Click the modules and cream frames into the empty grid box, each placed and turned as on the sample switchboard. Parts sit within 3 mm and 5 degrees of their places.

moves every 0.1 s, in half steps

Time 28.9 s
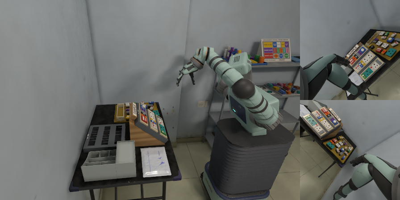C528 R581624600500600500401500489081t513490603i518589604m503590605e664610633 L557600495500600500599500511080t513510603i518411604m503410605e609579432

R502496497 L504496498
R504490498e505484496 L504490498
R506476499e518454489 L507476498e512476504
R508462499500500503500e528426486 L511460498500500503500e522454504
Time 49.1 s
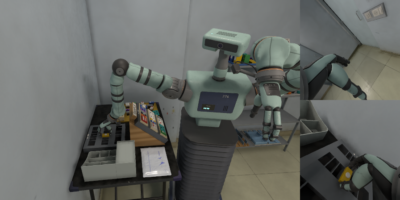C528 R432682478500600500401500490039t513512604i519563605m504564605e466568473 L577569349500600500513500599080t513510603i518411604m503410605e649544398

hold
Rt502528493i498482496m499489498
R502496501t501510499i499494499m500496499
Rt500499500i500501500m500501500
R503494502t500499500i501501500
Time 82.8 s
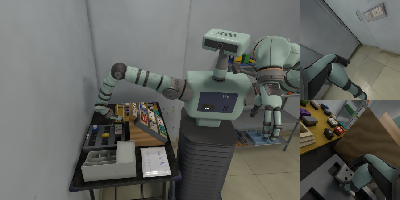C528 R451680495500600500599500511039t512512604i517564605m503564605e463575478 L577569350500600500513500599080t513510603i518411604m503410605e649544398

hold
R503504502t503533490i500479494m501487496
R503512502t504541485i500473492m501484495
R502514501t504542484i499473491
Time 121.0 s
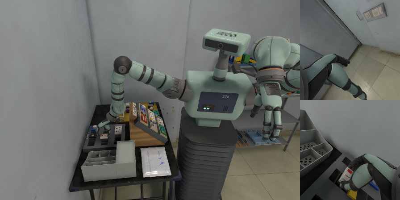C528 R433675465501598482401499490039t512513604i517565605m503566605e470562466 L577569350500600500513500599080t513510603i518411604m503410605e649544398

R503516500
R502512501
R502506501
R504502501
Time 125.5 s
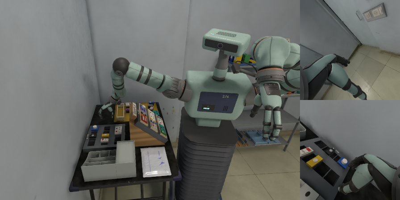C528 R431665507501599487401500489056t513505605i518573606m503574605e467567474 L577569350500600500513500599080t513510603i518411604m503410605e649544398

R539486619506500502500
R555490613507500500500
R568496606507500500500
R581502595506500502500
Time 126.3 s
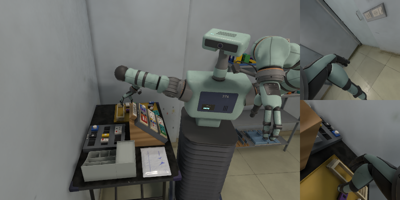C528 R463667549500600496401500489056t513505605i518573606m503574605e464586500 L577569350500600500513500599080t513510603i518411604m503410605e649544398

R616522539504498501500
R613526529
R603532522503500500500
R582542514504500498500
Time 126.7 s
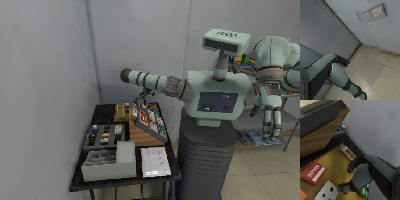C528 R487673556499600499401499488056t513505605i518573606m503574605e469595516 L577569350500600500513500599080t513510603i518411604m503410605e649544398

R557548507
R530544503
R509534502
R502524501
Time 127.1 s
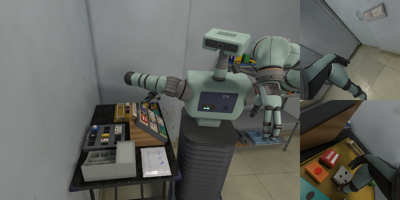C528 R495683557500600500401500488056t513505605i518573606m503574605e473602522 L577569350500600500513500599080t513510603i518411604m503410605e649544398

R502516501
hold
R502500501
hold
hold
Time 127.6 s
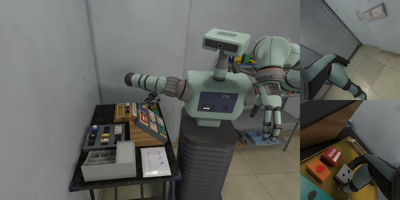C528 R495685557500600500401500488056t513505605i518573606m503574605e473604522 L577569350500600500513500599080t513510603i518411604m503410605e649544398

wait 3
Rt500505500i500496500m500495500
hold
Ri500496500m500495500
Rt500504500i500495500m500495500
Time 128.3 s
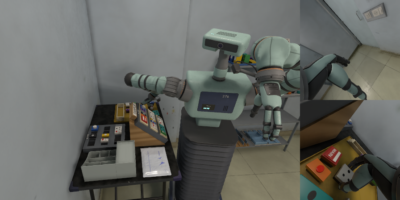C528 R495685557500600500401500488047t513509605i518569606m503569605e473604522 L577569350500600500513500599080t513510603i518411604m503410605e649544398

Rt500504500i500495500m500495500
Rt500504500i500495500m500495500
Rt500499500i500499500m501500500
Rt500508499i500495499m500498499
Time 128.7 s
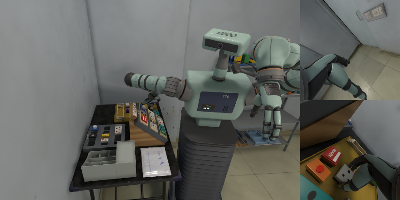C528 R495685557500600500401500488043t513510605i518565606m503565605e473604522 L577569350500600500513500599080t513510603i518411604m503410605e649544398

Rt501517497i500490498m500496499
Rt501524495i499487497m500493498
R502490501t502522496
R502478501t502523495i499485497m500491498
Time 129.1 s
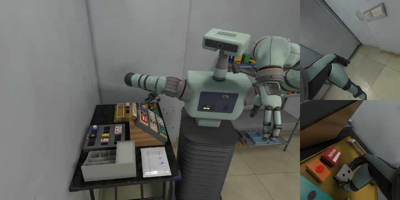C528 R495685557500600500401500488040t513513604i517565605m503565605e473603522 L577569350500600500513500599080t513510603i518411604m503410605e649544398

R502470501500500503500
R503468500
R504468501
R502468501
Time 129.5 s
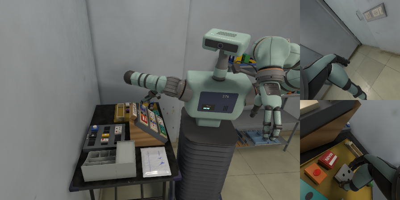C528 R495678557499600500401499488040t513513604i517565605m503565605e473599521 L577569350500600500513500599080t513510603i518411604m503410605e649544398

R492462501
R471452498e480476467
R445448494
R420452487
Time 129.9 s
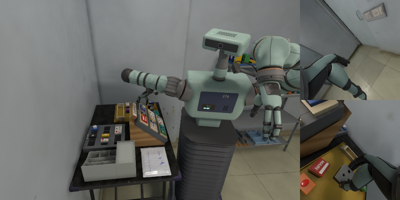C528 R488669556499600500401499488040t513513604i517565605m503565605e469594514 L577569350500600500513500599080t513510603i518411604m503410605e649544398

R402458481
R391464476
R388470469500502500500
R389474462
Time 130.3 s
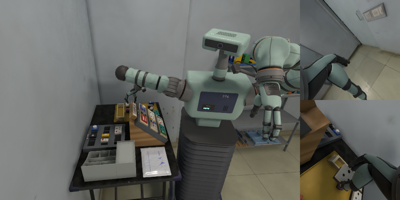C528 R465662550500600500401500488040t513513604i517565605m503565605e464584498 L577569350500600500513500599080t513510603i518411604m503410605e649544398

R393480450
R397486438
R405492427
R416500415499502502500
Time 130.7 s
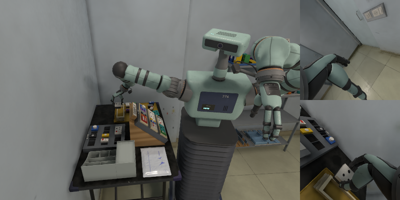C528 R442659536500600500401500489040t513513604i517565605m503565605e464574483 L577569350500600500513500599080t513510603i518411604m503410605e649544398

R435510404
R452518394
R467526393
R485536399
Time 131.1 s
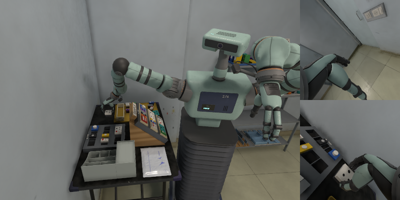C528 R430663516500600500401500490040t513513604i517565605m503565605e467566473 L577569349500600500513500599080t513510603i518411604m503410605e649544398

R496546415t500522495i500485497
R502556437
R504548461
R504522485
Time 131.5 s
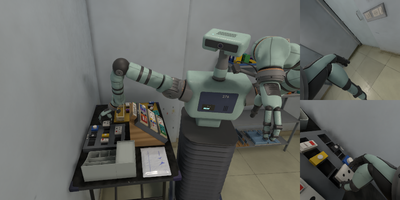C528 R429674499500600500401500490040t512513604i518564605m503565605e467567473 L577569349500600500513500599080t513510603i518411604m503410605e649544398

hold
hold
hold
R502496501
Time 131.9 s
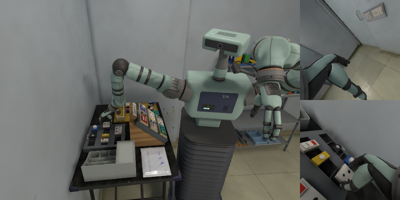C528 R429676498500600500401500489040t512513604i518564605m503565605e466568474 L577569350500600500513500599080t513510603i518411604m503410605e649544398

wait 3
Rt502523495
hold
R503500502500502500500
R503506502
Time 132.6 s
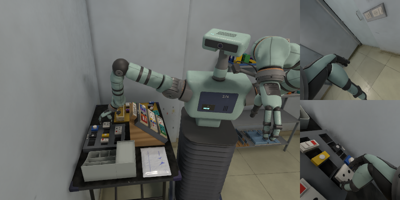C528 R429676498500600500400500490040t512513604i518564605m503565605e466568474 L577569350500600500513500599080t513510603i518411604m503410605e649544398

R500510503500502500500
R500508503
R503506500
R505502496
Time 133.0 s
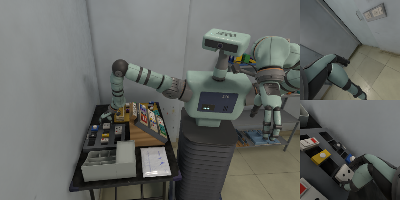C528 R429678498500600500400500491040t512513604i518564605m503565605e466569475 L577569350500600500513500599080t513510603i518411604m503410605e649544398

R506500499
R500500507
R498502509
R500504503
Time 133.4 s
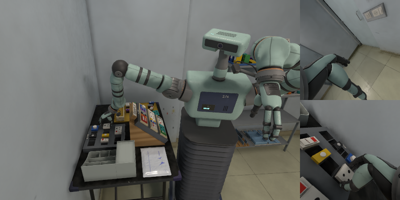C528 R429679498500600500400500491040t512513604i518564605m503565605e465570476 L577569350500600500513500599080t513510603i518411604m503410605e649544398

R503504500
R503502500
hold
hold
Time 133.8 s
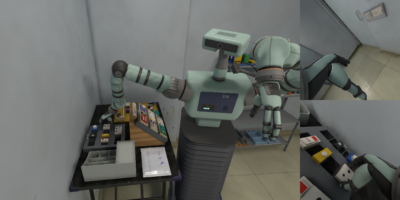C528 R429680498500600500400500491040t512513604i518564605m503565605e465571476 L577569350500600500513500599080t513510603i518411604m503410605e649544398

hold
Rt503523495
hold
R502494501
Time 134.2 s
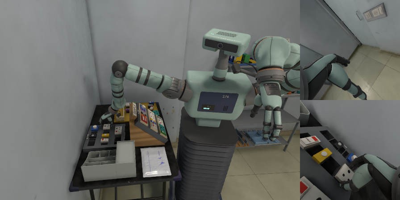C528 R429680498500600500400500491040t513513604i518564605m503565605e465571476 L577569350500600500513500599080t513510603i518411604m503410605e649544398

hold
hold
hold
R502504501t503534489i499478494m500488497
R503512502t504541484i499473492m501485496
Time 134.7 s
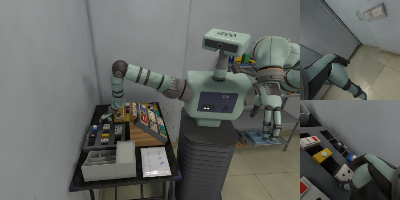C528 R429681498500600500400500491039t513513604i518564605m503565605e465571476 L577569350500600500513500599080t513510603i518411604m503410605e649544398

R502512501t504542483i499472491
R502512501i500471490m501483495
R502514501t505542482
R502520501
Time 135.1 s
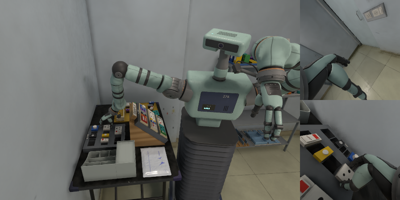C528 R429682498499600500400499491038t513513604i519564605m504565605e464573478 L578569350500600500513500599080t513510603i518411604m503410605e649544398

R502520501498500499500
hold
R502508501
R503498500
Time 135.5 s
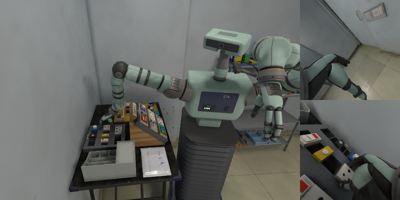C528 R429683498499600500400499491038t513513604i520564605m504564605e464573478 L578569350500600500513500599080t513510603i518411604m503410605e649544398

R503498500
R503498500
hold
hold
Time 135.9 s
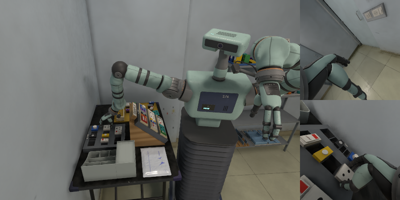C528 R429682498500600500400500491038t513513604i520564605m504564605e464572477 L577569350500600500513500599080t513510603i518411604m503410605e649544398

Rt503534490i497478494m500488497
R503496500t501512498i499492499m500496499
Rt500499500i501500500m500501500
R502494501i502501500m500501500
Rt501499500i501502500m500502500
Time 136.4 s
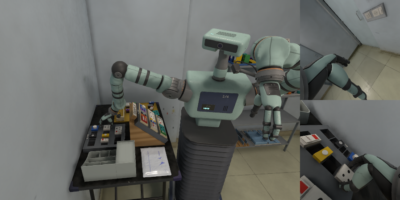C528 R429682498500600499400500491043t513510604i520566605m504566605e464572477 L577569350500600500513500599080t513510603i518411604m503410605e649544398

R503492502t501499500i500502500m500502500
R503484502t500495500i500505500m500505500
R502476501t500493500i499508500m500508500
R502468501t499496500i498506500m500506500
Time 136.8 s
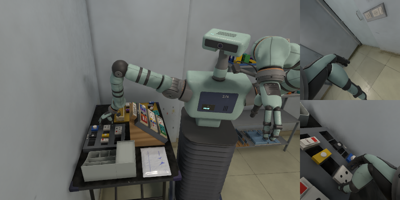C528 R429679498500600499400500491054t513505604i520572605m504572605e465570476 L577569350500600500513500599080t513510603i518411604m503410605e649544398

R504464505i498502500m500502500
R505456516t500501500m500499500
R508450533502498501500
R513440552504496501500t500501500
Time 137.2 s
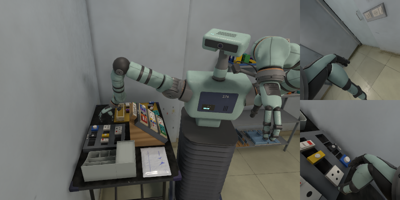C528 R430671502500600500400500490055t513505604i518573605m504573605e468565472 L577569349500600500513500599080t513510603i518411604m503410605e649544398

R519432569504494501500
R530430580504494501500
R544432588507494500500
R560444590507492500500
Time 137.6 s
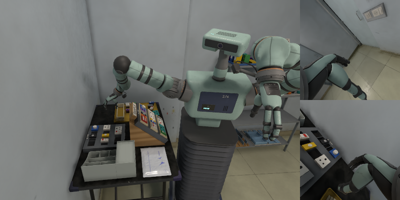C528 R438655521499600505401500485054t513506604i518573605m504573605e469564471 L577569350500600500513500599080t513510603i518411604m503410605e649544398

R574460585507490500500
R589482574509490502500
R601504563509492502500
R607524547507492500500
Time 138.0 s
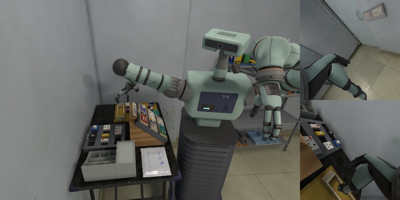C528 R458653536497599511402500478054t513506604i518572605m504572605e465570479 L577569350500600500513500599080t513510603i518411604m503410605e649544398

R608536536506492502500
R608548526506494502500
R605558516506494499500
R597562507506494499500
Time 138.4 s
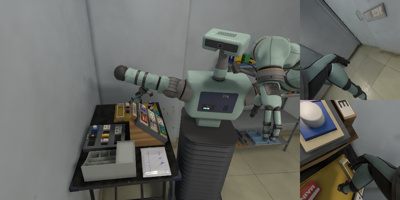C528 R480665541495599515404500473054t513506604i518572605m504572605e463583495 L577569350500600500513500599080t513510603i518411604m503410605e649544398

R585564503504494501500
R566568502
R546568499503498500500
R526554499
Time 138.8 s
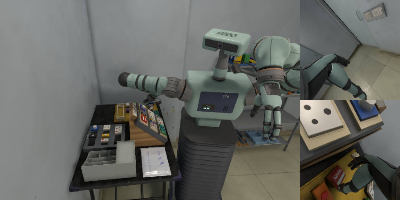C528 R492678541494598517404499471054t513506604i518572605m504572605e466598508 L577569350500600500513500599080t513510603i518411604m503410605e649544398

R509534502
R502522501
R500516500
R502508501
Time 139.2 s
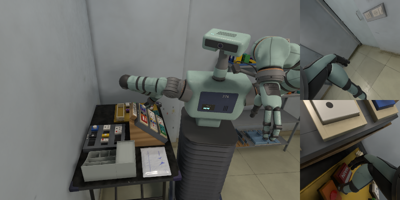C528 R493685541495598517404500471054t513506604i518572605m504572605e467603510 L577569350500600500513500599080t513510603i518411604m503410605e649544398

hold
hold
hold
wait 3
R502498501497498500500t500506500i500495500m500495500
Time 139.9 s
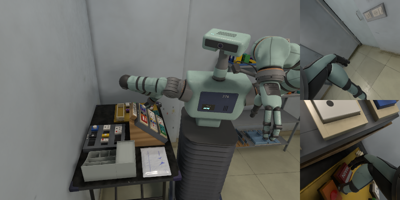C528 R493685541495598517404500471054t513506604i518572605m504572605e467603510 L577569350500600500513500599080t513510603i518411604m503410605e649544398

hold
R502498501500498500500i500495500m500495500
Rt500505500i500495500m500495500
Rt500501500i500499500m499500500
R502498501t500505500i500498500m500499500
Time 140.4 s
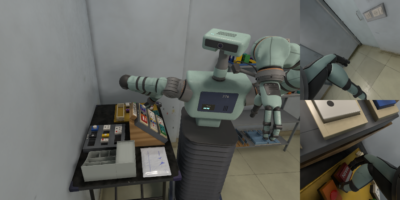C528 R493685541495598516405500470045t513510604i518567606m503568606e467603510 L577569350500600500513500599080t513510603i518411604m503410605e649544398

Rt500510499i500496499m500498499
Rt500512499i500494499m500496499
hold
R502496501t501511499i499492499m500495499
R502484501
R502474501
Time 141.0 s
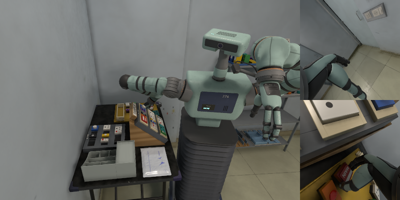C528 R493684541495598516405500470043t513511604i517567605m503567605e467602510 L577569350500600500513500599080t513510603i518411604m503410605e649544398

R503468502
R503466502
R502466501
R499466502
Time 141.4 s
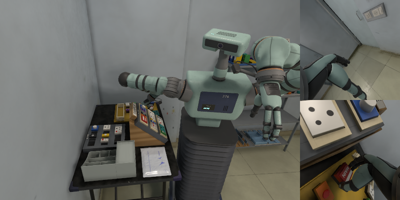C528 R493677541495598517405500470043t513511604i517567605m503567605e466598509 L577569350500600500513500599080t513510603i518411604m503410605e649544398

R480464503499496502500
R459462505499490502500
R434468505500484500500
R412478504500478500500
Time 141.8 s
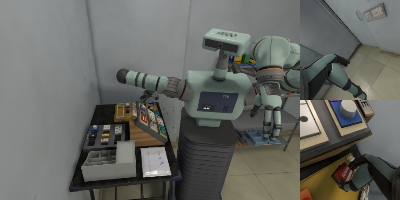C528 R484670541493598516407500463043t513511604i517567605m503567605e464590502 L577569350500600500513500599080t513510603i518411604m503410605e649544398

R396488499500474500500
R386494495499470502500
R385494487499468502500
R387496478500466503500
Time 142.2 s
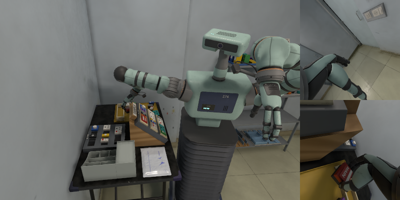C528 R459669539491599513418500443043t513511604i517567605m503567605e463584494 L577569350500600500513500599080t513510603i518411604m503410605e649544398

R390496467502464501500
R394496458502464501500
R401496446500462503500t500512499i500493500
R407496433499460502500
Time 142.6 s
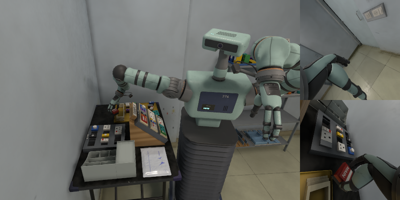C528 R435669530487599511437500422043t513511604i517567605m503567605e463581489 L577569350500600500513500599080t513510603i518411604m503410605e649544398

R419496422499460502500
R429496412499460502500
R440494403499460502500
R453494395499462502500
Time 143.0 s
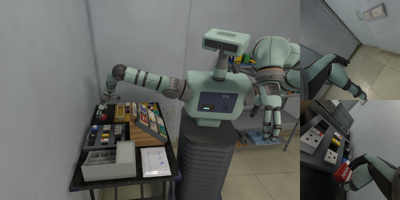C528 R419669510484599506464500407043t513511605i517567606m503567605e463579485 L577569350500600500513500599080t513510603i518411604m503410605e649544398

R467494390499464502500
R477496388500466500500
R485496386500468500500
R492494387499468502500
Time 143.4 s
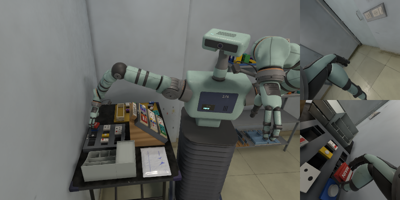C528 R412669485483599502489500401043t513511605i517567606m503567605e464574481 L577569349500600500513500599080t513510603i518411604m503410605e649544398

R500498393499472502500
R505502404500476500500
R508510426498482499500
R507516448497488500500
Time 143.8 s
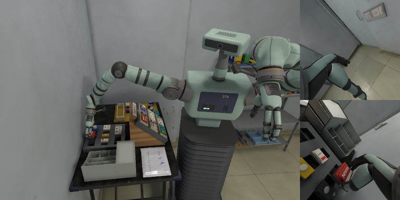C528 R413670463483598499508500400043t513511605i517567606m503567605e464573479 L577569349500600500513500599080t513510603i518411604m503410605e649544398

R505510474499494502500
R502500494
hold
R503496502
hold
